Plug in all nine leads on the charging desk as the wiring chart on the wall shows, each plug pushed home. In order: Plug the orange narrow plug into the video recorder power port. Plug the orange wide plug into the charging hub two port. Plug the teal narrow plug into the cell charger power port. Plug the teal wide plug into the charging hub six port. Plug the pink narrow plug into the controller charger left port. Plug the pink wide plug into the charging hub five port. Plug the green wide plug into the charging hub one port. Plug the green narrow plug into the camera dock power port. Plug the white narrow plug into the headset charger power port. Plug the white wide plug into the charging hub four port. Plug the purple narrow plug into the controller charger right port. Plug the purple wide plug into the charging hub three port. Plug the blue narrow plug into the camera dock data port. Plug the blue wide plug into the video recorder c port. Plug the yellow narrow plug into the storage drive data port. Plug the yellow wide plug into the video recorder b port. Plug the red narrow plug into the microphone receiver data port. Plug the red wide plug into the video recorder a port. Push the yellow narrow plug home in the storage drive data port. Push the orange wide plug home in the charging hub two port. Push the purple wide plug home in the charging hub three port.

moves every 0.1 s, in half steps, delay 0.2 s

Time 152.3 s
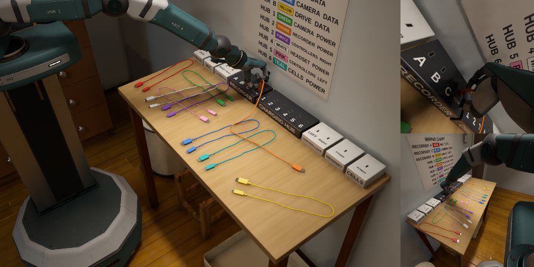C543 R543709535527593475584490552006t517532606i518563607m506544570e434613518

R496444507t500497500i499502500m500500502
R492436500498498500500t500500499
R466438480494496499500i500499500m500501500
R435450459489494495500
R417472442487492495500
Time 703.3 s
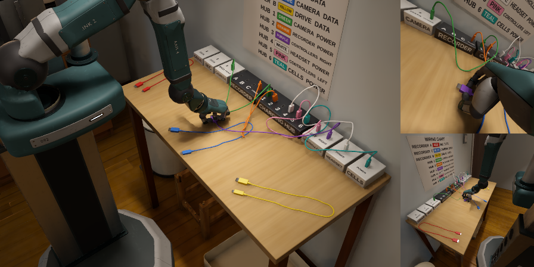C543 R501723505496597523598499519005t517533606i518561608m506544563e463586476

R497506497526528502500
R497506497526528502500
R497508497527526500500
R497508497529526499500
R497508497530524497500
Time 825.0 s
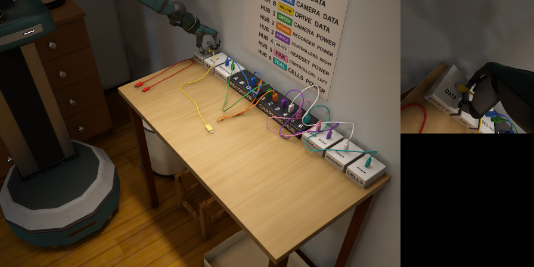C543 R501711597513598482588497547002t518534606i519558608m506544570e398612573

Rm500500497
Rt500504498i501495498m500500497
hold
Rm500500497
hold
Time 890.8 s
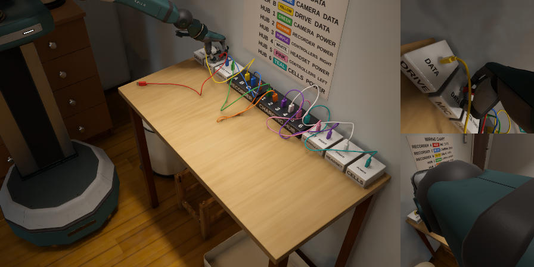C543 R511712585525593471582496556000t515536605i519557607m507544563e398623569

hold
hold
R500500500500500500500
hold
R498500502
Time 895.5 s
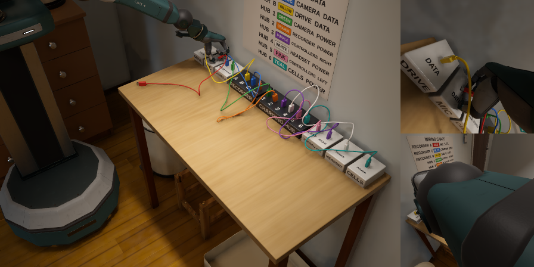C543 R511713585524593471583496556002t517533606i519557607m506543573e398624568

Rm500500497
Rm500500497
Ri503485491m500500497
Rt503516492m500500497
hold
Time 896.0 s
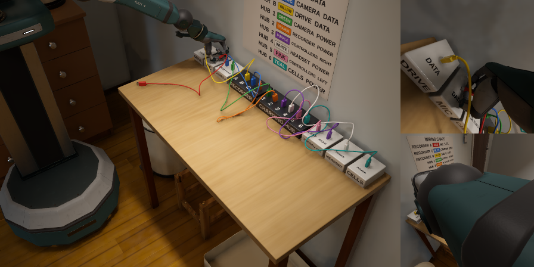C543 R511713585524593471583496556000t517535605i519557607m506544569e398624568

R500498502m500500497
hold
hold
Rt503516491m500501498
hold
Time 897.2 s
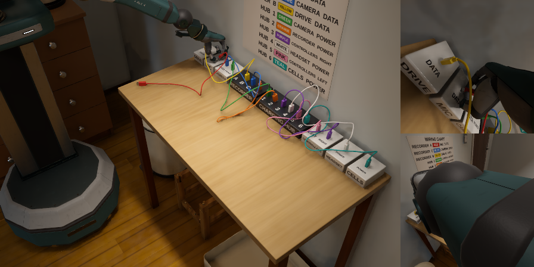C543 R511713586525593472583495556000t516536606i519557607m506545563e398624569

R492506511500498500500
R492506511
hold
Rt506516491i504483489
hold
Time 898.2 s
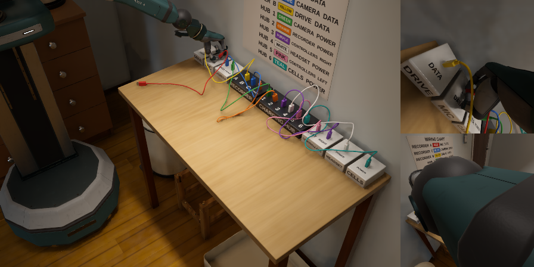C543 R510713587525593472582495557000t512536606i518557609m506545563e398622569

R495486503
R498484500
R499488494
R497488487500502502500
R496488489
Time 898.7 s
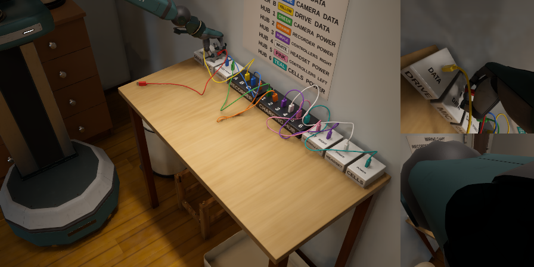C543 R509710588525593472582495557000t514536606i519556609m506545563e398618570

hold
R500498498
R500498500
hold
R500500502
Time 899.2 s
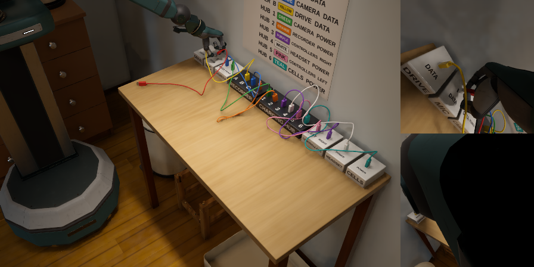C543 R509708586524593472582496556000t514536606i519556609m506545563e399616569

hold
hold
R498496500
R498480498t505516492i503485490
R496462497t505514493i503486491
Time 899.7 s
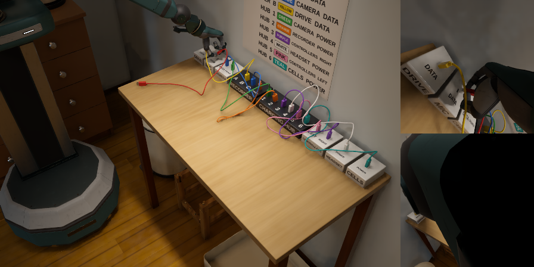C543 R509708586524593472582496556000t514536606i519556609m506545563e399616569

R487438493502502500500t504513494i502487492
R480422488506508499500t504512495i502488493
R472436480514516501500
R464462476520524504500t503511495i499489493
R461484473523528505500
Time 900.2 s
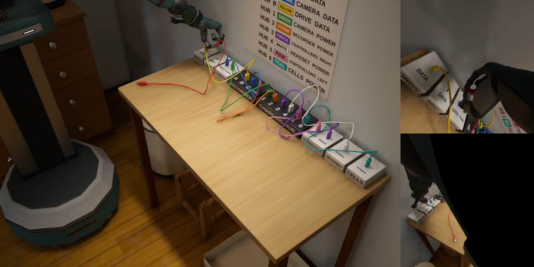C543 R506694584524594474585493553000t515536606i522556609m506545563e396597568

R460496475525530505500t504510495
R460502475526530503500
R462502476524528503500i502489494
R462504476524528503500t502511495
R464504476524528503500
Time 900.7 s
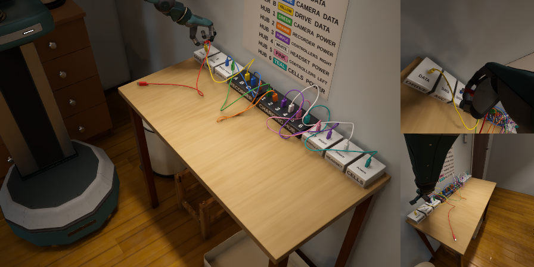C543 R495692579516598490596487527001t516535607i518556609m506545563e393585564

R464506476524528503500
R466510479524528503500
R468514479524530501500
R467518481524530501500
R469522483524528503500
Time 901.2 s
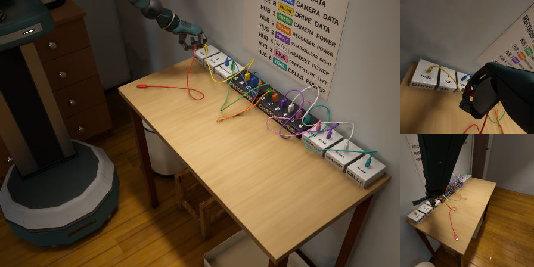C543 R486694573514599509599486498001t516535607i518556609m506545563e391580561

R471526484524528503500
R473532484524528501500
R475536485524528501500
R476544487524528501500
R476552487524528501500
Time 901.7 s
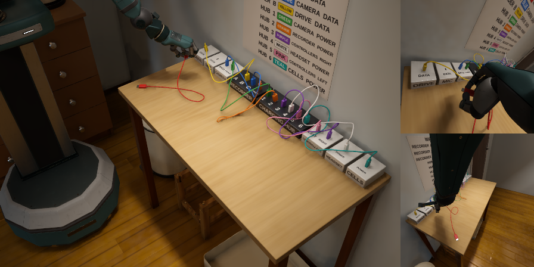C543 R478700570517595527595492469001t516535607i518556609m506545563e392581558

R480566490520522500500
R486576491515516499500
R493568494
R496550497502504500500
R498530498t501511494
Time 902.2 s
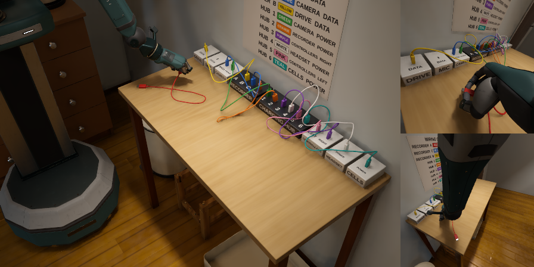C543 R473717568523589540587500450001t516535607i518556609m506545563e397594557

R500520498
R500510498
hold
R498506500500500500500
hold
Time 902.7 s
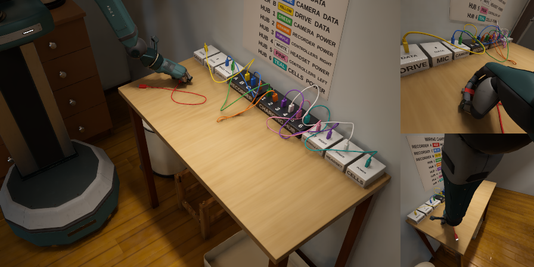C543 R473723568524588540586500449001t516535606i519556609m506545563e398598557

Rt501508497i502492496
R498504500t500503499i500497499
R498500500t500499500i500501500
Rt500497500i499503499
Rt500495500i500504500
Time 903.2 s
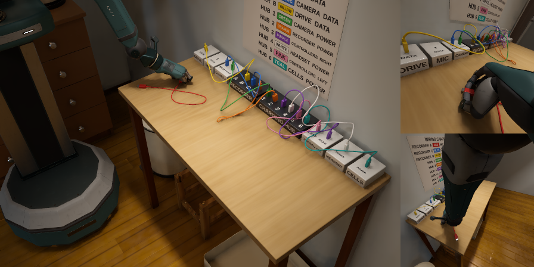C543 R473722567524588540586500449002t516534606i519557609m506545563e397597557

R496500497i500503500
R493498492
R492500488498500500500
R492500488
R495500493
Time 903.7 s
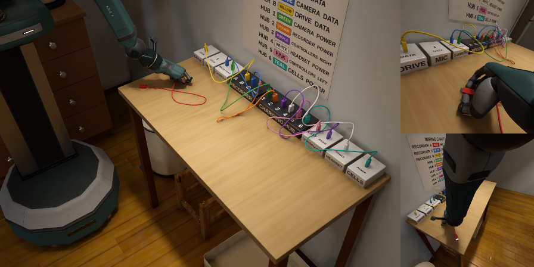C543 R472722566524589540586500449009t516529606i519561609m506545563e397597556

Rt499500500
hold
hold
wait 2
R500502498
hold
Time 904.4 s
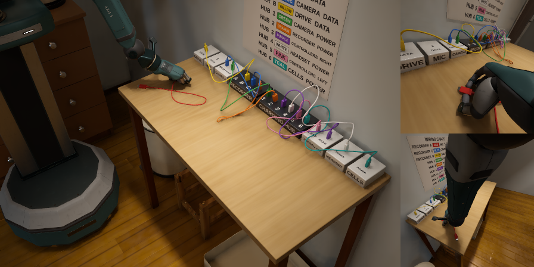C543 R471722565524589539586499449009t516529606i519561609m506545563e397597556

R500502498500500500500
hold
hold
R498504498t501504500i500494499m500499511
R497508495t502504500
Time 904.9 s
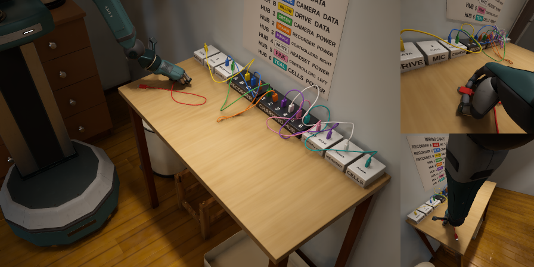C543 R472722565524589539586499449009t516529606i519561609m506545563e397597556

Rt501504500i500494499
Rt500500501i500499499
R498508500t500502499i501497498
Rt500504498i501495497m500500497
Rt500505498i501494497
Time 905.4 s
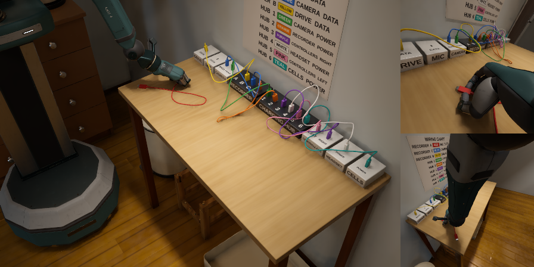C543 R471723564524589539586499449003t518532606i519557608m506544574e397597556

Rm500500497
Ri501494498m500500497
Rt500504499m500500497
hold
Rm500500497
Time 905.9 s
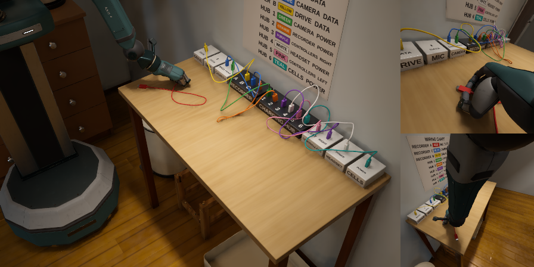C543 R471723564524589539586499449001t519534606i519557607m506544569e397597555

R498506500502502500500
R498508500511510494500m500500497
R498508498519518488500
R498508498523522486500t500504498m500501497
R498508500524520484500
R498508500522518482500
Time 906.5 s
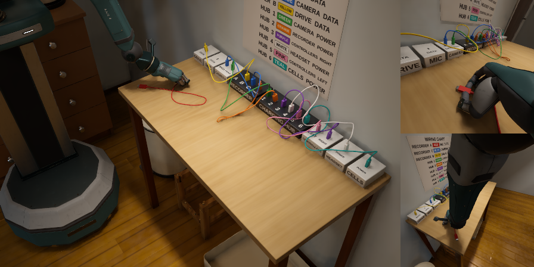C543 R471723564533583544581499442001t519534606i519557608m507544565e398599555

R498508500522516482500
R498508500523516480500
R498508500523514480500
R498508500515508489500
hold
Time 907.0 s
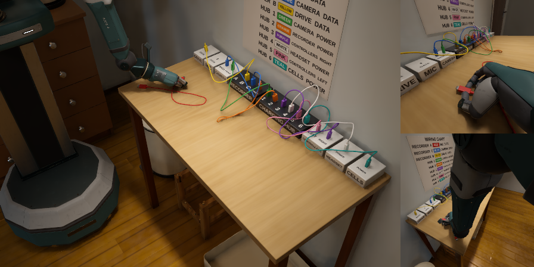C543 R472722564553566553571499430002t519534606i519557608m506545563e399606555

hold
Rt500506497i501492496
R498506502t501511494i503487492m500500502
R498500502t501515491i503484489m500500501
R500492502500500500500
R502478502489494504500t502516491i504482489m500501500
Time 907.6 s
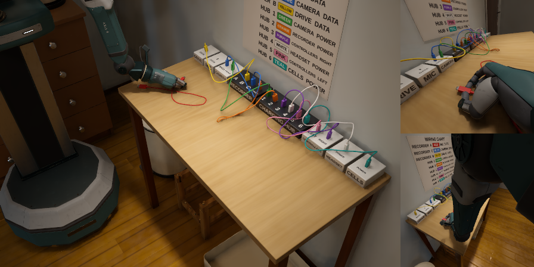C543 R472722564556563554569499428001t518534606i518557608m506544563e399607555

R500466502476486507500t501512494i502485492m500501499
R500462502470482508500t501508496i502489494
R504462503469480510500t500507497i501491495
R507464504469480510500
R511468506469478510500t501507496i499490494
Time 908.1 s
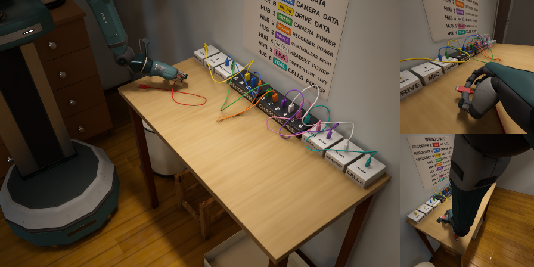C543 R472715564546576546578490438002t518534606i522556609m506545562e397596555

R515472507471478510500
R519472508471476510500
R522474511472476508500
R524476511472476508500
R524478511472476508500
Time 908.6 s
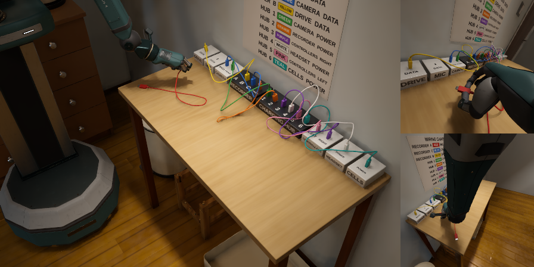C543 R476708565531590532590483460002t518534606i520556609m506545562e394587556

R526478512474474509500
R526478512474474509500
R526478512474474509500
R528480512474474507500
R528480512474472507500
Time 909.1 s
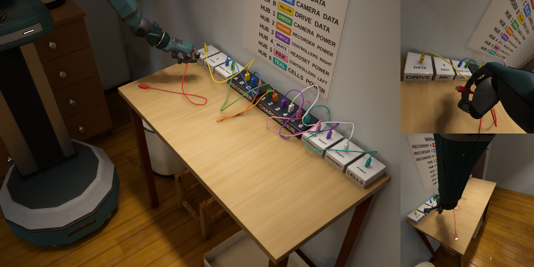C543 R482702567518597513598484487002t518534606i520556609m506545562e393584558

R528480512476472507500
R528480514476472507500
R530482514476472507500
R531484517476472505500
R531484519477470503500
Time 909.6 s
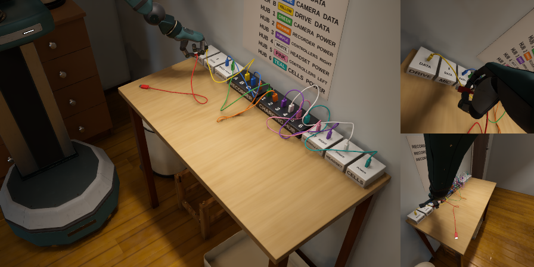C543 R490697570510599494598491516002t518534606i520556609m506545562e394586561

R532484521477470501500
R534488523478470499500
R537492526478470497500t502508496i501490493
R542500533479470494500t502510495i501488492
R545508538481470492500t501512494i501486491
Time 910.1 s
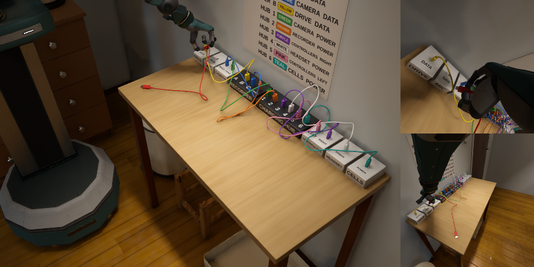C543 R499694575513596476590498544002t519534606i520556609m506545562e396592564

R541532537484476490500t501513493i501485490
R538552532488482491500t502515492i503484489
R526556522493490494500t502517491i503483488
R514546513498496498500
R505526505t502515492i504484489
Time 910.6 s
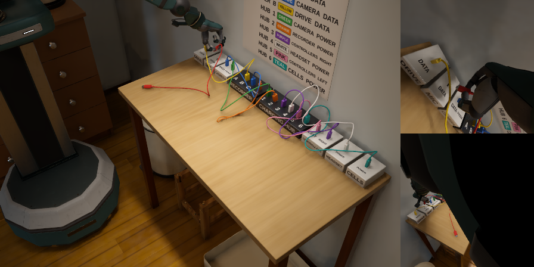C543 R509703583524591467579501561002t519534606i518556609m506545562e399612568

Rt501511495i502488492
Rt501507497i502491494
hold
Ri500490494
hold
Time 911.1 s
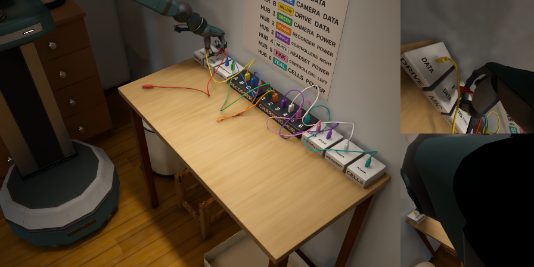C543 R510706584525591467579500561002t519534607i520556609m506545562e399616568

hold
R503510496507506487500
R507518495513510478500
R505516495510508484500
R500510498t501507497i499491494
